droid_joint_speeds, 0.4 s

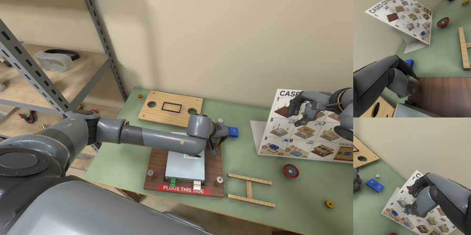R joints 46 89 -54 131 59 -55 52, 543 -238 1083, -2 -1 -100, 98 22 -2, 30, tips 17 24 123, 26 70 124, 6 70 125, -13 40 67. L joints 38 39 -74 109 17 -53 48, 489 -28 879, 4 1 -100, -76 65 -3, 12, tips 16 -31 123, 25 -61 124, 6 -58 124, -14 -43 57. Torso joints 748. Base. Camera 120 25 1494, 56 20 -80, 34 -94 0

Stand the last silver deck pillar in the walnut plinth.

[0.00, 0.00, 0.00, -0.01, 0.00, 0.00, 0.00, 0.69, 0.000, 0.000, 0.000, 0.000, 0.000, 0.000, 0.000, 0.000, 0.000, 0.000, 0.000, 0.000, 0.00, 0.00, 0.00, -0.01, 0.01, 0.00, 0.00, 0.92, -0.003, 0.042, 0.013, 0.002, -0.020, 0.007, 0.000, -0.024, 0.009, 0.000, 0.000, 0.000, -0.001, 0.000, 0.000, 0.000]
